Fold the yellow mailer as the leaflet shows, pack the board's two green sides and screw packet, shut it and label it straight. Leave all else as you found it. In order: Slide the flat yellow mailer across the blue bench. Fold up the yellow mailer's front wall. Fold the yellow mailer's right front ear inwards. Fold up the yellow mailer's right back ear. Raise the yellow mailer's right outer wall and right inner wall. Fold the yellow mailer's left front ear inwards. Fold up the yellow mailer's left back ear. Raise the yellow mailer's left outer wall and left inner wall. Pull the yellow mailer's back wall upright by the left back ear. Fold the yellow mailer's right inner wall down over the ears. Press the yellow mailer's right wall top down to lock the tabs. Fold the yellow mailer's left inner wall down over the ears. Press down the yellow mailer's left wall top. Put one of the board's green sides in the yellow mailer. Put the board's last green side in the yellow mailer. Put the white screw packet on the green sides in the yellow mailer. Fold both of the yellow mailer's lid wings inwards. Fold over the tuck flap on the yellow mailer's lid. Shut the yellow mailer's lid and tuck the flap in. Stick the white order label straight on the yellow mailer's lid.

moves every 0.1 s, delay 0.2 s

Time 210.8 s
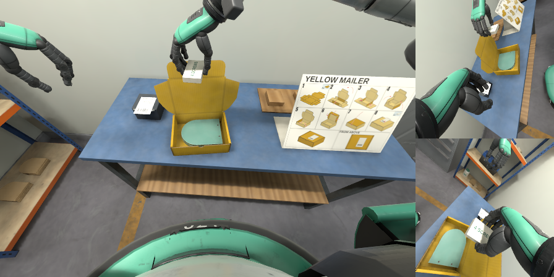C554 R488555350501600509400500509045t516514624i521575625m504574626r487574622l473571609e583517304 L409551328500600500423500436026t515474624i521433625m504432625r487432621l473430609e371535240 E495552

hold
hold
hold
hold
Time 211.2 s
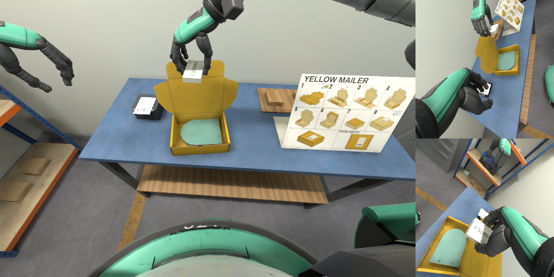C554 R488555351501600509400500509045t516514624i521575625m504574626r487574622l473571609e583517304 L408551328500600500423500436026t515474624i521433625m504432625r487432621l473430609e370535240 E495552

hold
R501516500
R501534500
R502548500
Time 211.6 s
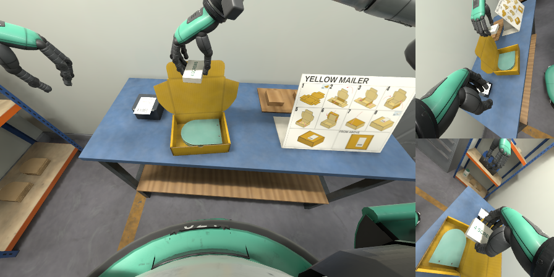C554 R488555351501600509400500509045t516514624i521575625m504574626r487574622l473571609e583517304 L408551328500600500423500436026t515474624i521433625m504432625r487432621l473430609e370535240 E495552

R502552501e504518500
R502555500
R502555500
R501555500
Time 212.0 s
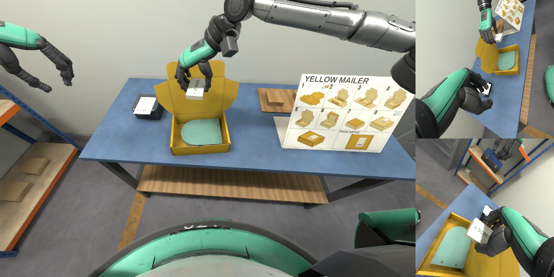C554 R488572351501600509400500509045t516514624i521575625m504574626r487574622l473571609e584524305 L408551328500600500423500436026t515474624i521433625m504432625r487432621l473430609e370535240 E495552

R501555500e497523501
R502555500500500501500e497523500
R502555500e495523500
R502554501t499511499r501498500
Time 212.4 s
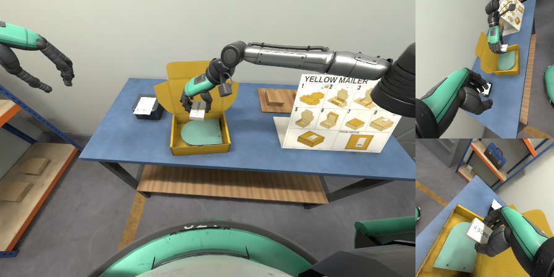C554 R489593351501600509400501509045t516514624i521575625m504574626r487574622l473571609e583534305 L408551328500600500423500436026t515474624i521433625m504432625r487432621l473430609e370535240 E495552

R501551500
R500540500
R500530500
R500522500
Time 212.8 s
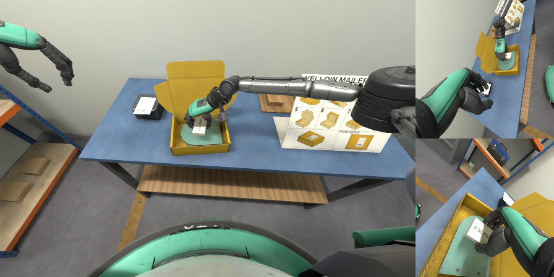C554 R490615351501600508400500509045t515514624i521574625m504574626r488574622l473571609e581544305 L408551328500600500423500436026t515474624i521433625m504432625r487432621l473430609e370535240 E495552

R500519499
R500511500
hold
R500502500
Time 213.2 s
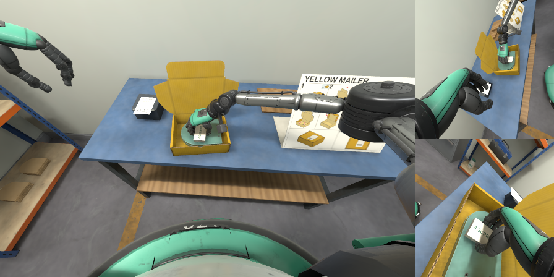C554 R490629351501600509400500509045t515514625i521574625m504575626r488574622l473571609e578550304 L408551328500600500423500436026t515474624i521433625m504432625r487432621l473430609e370535240 E495552

Re499497501
hold
hold
Rt500509499i500496500r500499500 L506512502501504499500
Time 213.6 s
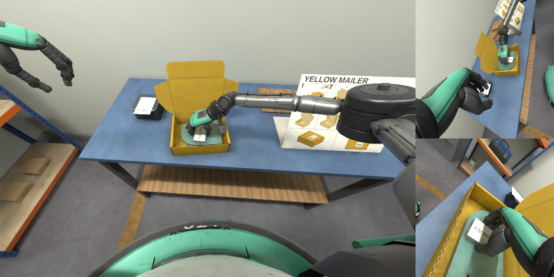C554 R490629351501600509400500509045t515514625i521574625m504574626r488574622l473571609e578550305 L408551328500600500423500436026t515474624i521433625m504432625r487432621l473430609e370535240 E495552

Rt500503500i500499500m500499500 L512525504501508497500
Rt500499500i500501500m500501500r500501500l500501500 L516536506502512495500
Rt500499500i500502500m500502500l500502500 L518539507502513495500
Rt500498500i500502500m500502500r500503500l500503500 L520542507503514495500
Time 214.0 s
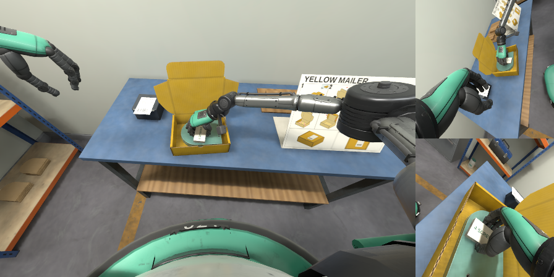C554 R490630352500600509400500509046t515514625i521574625m504574626r488574622l473571609e578550305 L411556329501600501420502440026t515474624i521433625m504432625r487432621l473430609e370536240 E495552

R501499500t500497500i500503500m500503500r500503500l500503500 L520542507503514495500
R501485500t500494500i500507500m500507500r500507500l500507500 L520542507503514495500
R501468500t500491500i500513500m500511500r500511500l500513500 L520541507502513495500
R502454500t500495500i500510501l500512500 L518536505502512495500
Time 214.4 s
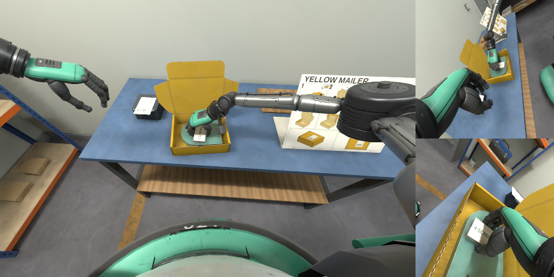C554 R490630351501600509400500509049t515512624i521575625m504576626r488576622l473574609e578550305 L418571331508600503411509455026t515474624i521433625m504432625r487432621l473430609e372542243 E495552

R508452499t500498500e516475498 L514529504502510496500
R523458497499500502500t500501500e527480491 L508517502
R540469495498500503500i500499500r499501500l500502500e538488481
R551478494498500504500t500501500e543495474
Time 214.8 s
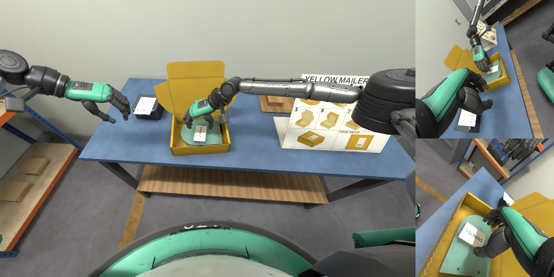C554 R491614351500600509400500509068t515505625i521588626m504587626r488587622l473587609e583542304 L426588334516599504405517473026t515474624i521433625m504432625r487432621l473430609e375552248 E495552

R555481495498500504500e541496470
R555484495498500504500e538498468
R555483495497500504500e534497467
R555485494497499504500e531497466
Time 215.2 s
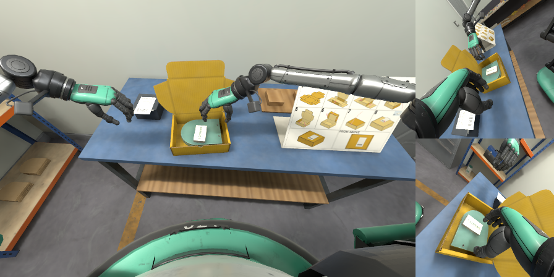C554 R509603349495600507401495509066t515506625i521587626m504588626r487588622l472590609e599538295 L427590334517598504405517475026t515474624i521433625m504432625r487432621l473430609e376552249 E495552

R555483494498499505500e526495468
R555484494498500504500
R554484495497500504500
R549486496497500504500
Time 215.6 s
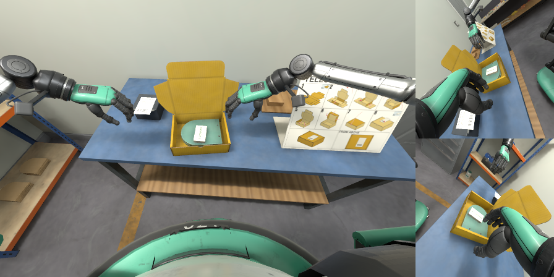C554 R528597347490599505401489509066t515506625i521587626m504588626r487588622l473589609e612537281 L427590334517598504405517475026t515474624i521433625m504432625r487432621l473430609e376552249 E495552

R540488497498500503500
R524493498
hold
R501500500
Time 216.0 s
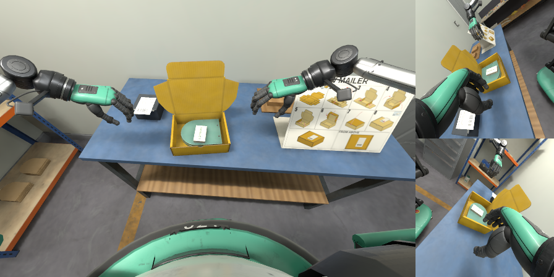C554 R551590345483598502402483509066t515506625i521587626m504588626r487588622l473589609e618535271 L427590334517598504405517475026t515474624i521433625m504432625r487432621l473430609e376552249 E495552

hold
hold
hold
Re500508499
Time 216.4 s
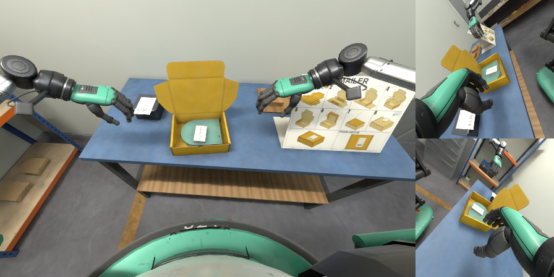C554 R553589344483599502402483509066t515506625i521587626m504588626r487588622l473589609e619535270 L427590334517598504405517475026t515474624i521433625m504432625r487432621l473430609e376552249 E495552

Re500514497
Re499515498
Re499513498
Re498513500
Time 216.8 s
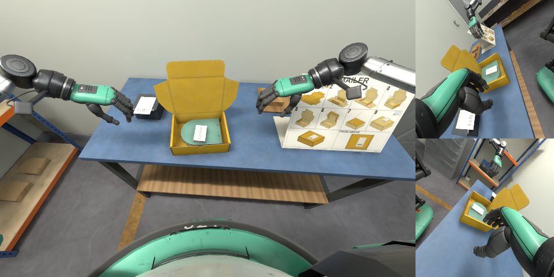C554 R553589344483599502402483509066t515506625i521587626m504588626r487588622l473589609e619538269 L427589334517599504405517475026t515474624i521433625m504432625r487432621l473430609e376552249 E495552

Re498515499
Re497516499
Re497517498
R500499500e496518498
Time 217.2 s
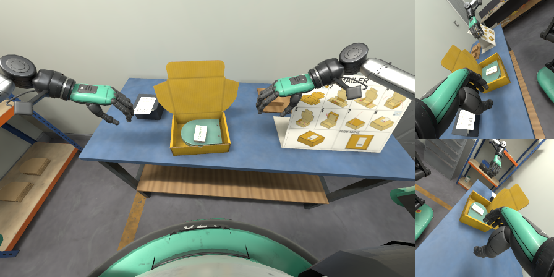C554 R553589344483599502402483509066t515506625i521587626m504588626r487588622l473589609e618543269 L427589334517598504405517475026t515474624i521433625m504432625r487432621l473430609e376552249 E495552

Re494521499
Re493523498
Re491525499
Re489526500
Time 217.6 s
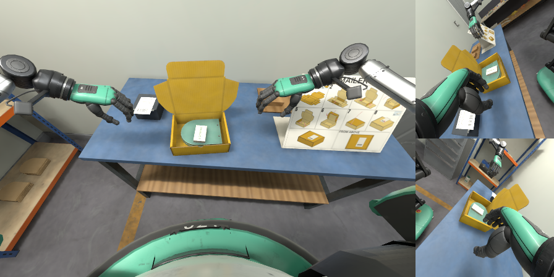C554 R553589344483599502402483509066t515506625i521587626m504588626r487588622l473589609e617551268 L427589334517598504405517475026t515474624i521433625m504432625r487432621l473430609e376552249 E495552

hold
R500500500500500500500
hold
hold
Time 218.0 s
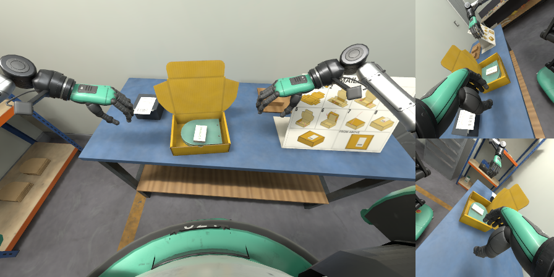C554 R553589344483599501402483509066t515506625i521587626m504588626r487588622l473589609e613560268 L427589334517598504405517475026t515474624i521433625m504432625r487432621l473430609e376552249 E495552

R496497504507496501500i500502500r500498500l500498500 L504497504508504500500t500506500i500494500m500495500r500495500l500494500
R492494508515493503500t500508500i500498500m500498500 L507494509515507500500t500511500i500489500m500489500r500489500l500489500
R489493510518491503500t500502500i500500499l500499500 L509493512518509500500t500516500i500484500m500485500r500485500l500486500e500500500
R490494510518491503500t500505500i500498500 L509494512518509500500t500514500i500487500m500487500r500487500l500487500
R490494511518491503500t500498500i500499500 L509494512519509500500t500509500
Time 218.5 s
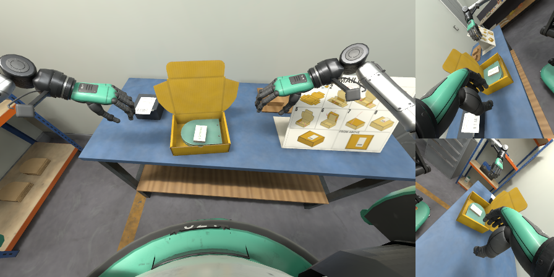C554 R551588346481598510402480503065t515507625i521588626m504587626r487587622l473587609e613561268 L428588336517598513404519481035t515478625i521428625m504428625r487427622l473425609e376553249 E495552

R490495511518491503500 L508495512519509499500
R490495511518491503500 L508495512518509499500
R491496510518491503500 L508496512518509500500
R491496511518491503500 L508497512518508500500
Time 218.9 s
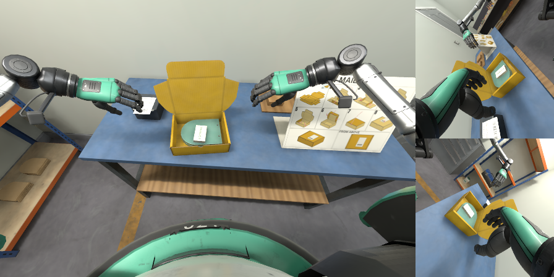C554 R547585352474591532404478485061t515509625i521586626m504586626r487586622l473588609e611563268 L432586342520591536402522500061t515491625i521415625m504415625r487415622l473412609e376554249 E495552

R491496511518492503500 L507497512518508500500
R491497511518492503500 L507497513518509500500
R491498512518491503500 L507497513519509500500
R491498513518491503500 L508498514519509500500
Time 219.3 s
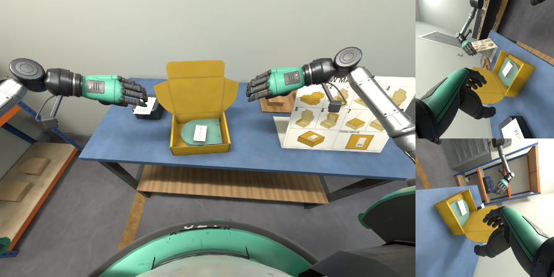C554 R543583357465579550408480467062t515509625i521586626m504586626r487586622l473588609e608567268 L435584348526579555403520517062t515492625i521415625m504415625r487415622l473412609e378558249 E495552

R490499515518491503500 L508499517518508500500
R486501523516492503500 L511500526516508500500
R480503531513494502500 L515503534513506500500e521513528
R476505536508496501500 L518505538508504500500e524509534
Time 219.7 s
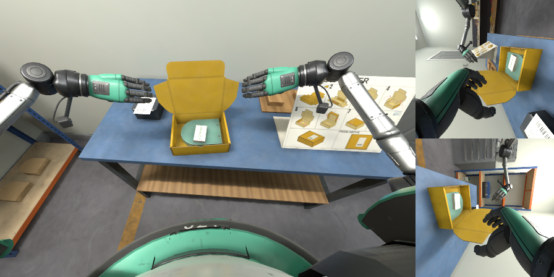C554 R539582363455563563414487451062t515509625i521586626m504586626r487586622l473588609e604572270 L439582355534563570407513534062t515492625i521415625m504415625r487415622l473412609e382563252 E495552

R478505534 L516505536e523504532
R486503521 L511503522
L504501508
hold
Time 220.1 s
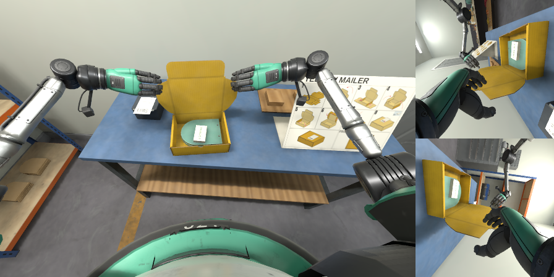C554 R529584376449554567417492444062t515509625i521586626m504586626r487586622l473588609e593574281 L445584369539554575409508541062t515492625i521415625m504415625r487415622l473412609e391567265 E495552

R501499498
L500499499
hold
R500500501
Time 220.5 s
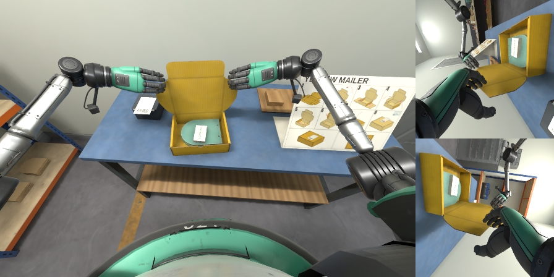C554 R528584378449554567417492444062t515509625i521586626m504586626r487586622l473588609e591574283 L446584372539554575409508541062t515492625i521415625m504415625r487415622l473412609e392567267 E495552

R501500501
hold
hold
hold
